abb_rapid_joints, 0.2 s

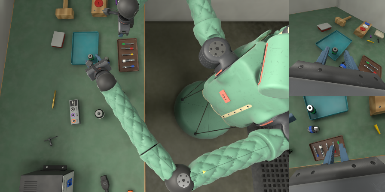R joints 82 117 -59 135 98 -96 -125, 366 -631 138, 21 -14 -97, -59 -81 0, 18. L joints 99 -13 -91 82 -80 28 -1, 565 -606 121, -8 -86 -50, -100 9 0, 48. Torso joints 461. Camera 604 -139 1079, -13 -16 -98, -79 61 1
T_ROB_R: MoveAbsJ [82.4,116.9,-58.7,135.2,97.6,-96.0,-124.6], vmax, fine, tool0;
T_ROB_R: g_MoveTo 17.8;
T_ROB_L: MoveAbsJ [99.1,-13.4,-91.2,81.6,-80.3,27.5,-0.9], vmax, fine, tool0;
T_ROB_L: g_MoveTo 47.7;
Set_torso [461.1];

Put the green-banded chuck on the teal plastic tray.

T_ROB_R: MoveAbsJ [82.4,116.9,-58.8,135.1,97.6,-95.9,-124.7], vmax, fine, tool0;
T_ROB_L: MoveAbsJ [99.8,-13.0,-90.7,82.0,-79.8,28.4,-0.9], vmax, fine, tool0;
